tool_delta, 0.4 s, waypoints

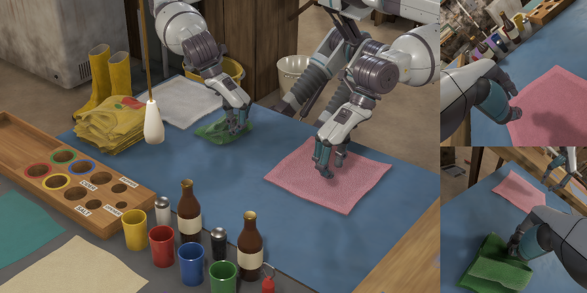R 14 965 1568, -5 100 4, 76 7 -65, 0, tips 20 53 153, 30 64 155, 6 62 154. L 256 918 1296, 2 100 2, 75 -2 66, 28, tips 22 -34 154, 30 -82 155, 6 -82 154. Base. Camera 1805, -2 55 84, 100 3 0

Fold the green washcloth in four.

R500500503500500500500t505528488i499480491m501492496 L500500500500500499499t500500500i500500500m500500500
